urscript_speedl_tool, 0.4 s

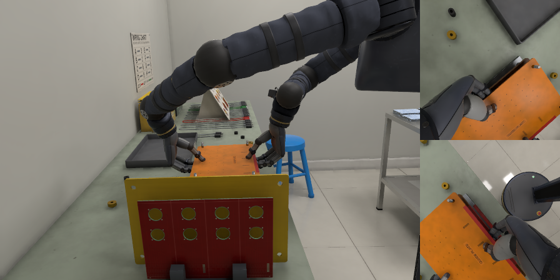R 108 356 968, -81 58 -1, 56 79 25, 4, tips 17 39 123, 21 61 125, 6 55 126, -12 54 122, -27 52 109. L -51 360 974, 86 50 7, 51 -84 -21, 3, tips 16 -37 124, 21 -59 126, 4 -52 125, -13 -51 122, -27 -54 109. Base. Camera 448, -1 29 96, 100 5 0

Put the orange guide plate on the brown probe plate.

speedl(in_tool([-0.006, 0.013, -0.012, 0.00, 0.00, 0.00]), a=5) # right
rq_move(229) # right
set_thumb([0.000, -0.006, 0.000]) # right
set_index([0.000, 0.003, -0.001]) # right
set_middle([0.001, 0.004, -0.001]) # right
set_ring([0.001, 0.006, -0.001]) # right
set_little([0.000, 0.008, 0.000]) # right
speedl(in_tool([-0.002, -0.017, -0.023, 0.00, 0.00, 0.00]), a=5) # left
rq_move(214) # left
set_thumb([-0.002, 0.013, 0.001]) # left
set_index([0.000, -0.006, 0.000]) # left
set_middle([0.001, -0.023, 0.001]) # left
set_ring([0.001, -0.020, -0.001]) # left
set_little([-0.001, -0.017, 0.000]) # left
set_base([0.000, 0.000, 0.000])
